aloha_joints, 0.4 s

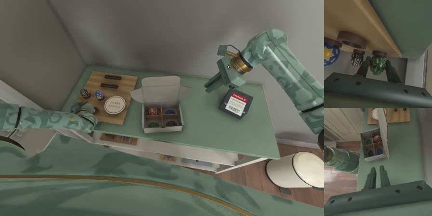R joints 55 25 -53 83 116 -106 -30, 469 -70 229, -16 50 -85, 95 32 1, 12. L joints 30 62 -89 94 19 -97 -10, 335 526 40, 46 73 -50, -85 53 -1, 42. Torso joints 484. Base. Head 15 60. Camera 91 17 665, 48 13 -87, 26 -97 0
[0.524, 1.075, -1.562, 1.638, 0.336, -1.684, -0.170, 0.38, 0.962, 0.429, -0.926, 1.443, 2.022, -1.858, -0.517, 0.11, 0.484, 0.000, 0.000, 0.000, 0.260, 1.048]

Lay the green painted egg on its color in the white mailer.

[0.516, 1.187, -1.472, 1.889, 0.437, -1.773, -0.071, 0.36, 0.962, 0.430, -0.925, 1.444, 2.022, -1.858, -0.517, 0.11, 0.484, 0.000, 0.000, 0.000, 0.260, 1.048]
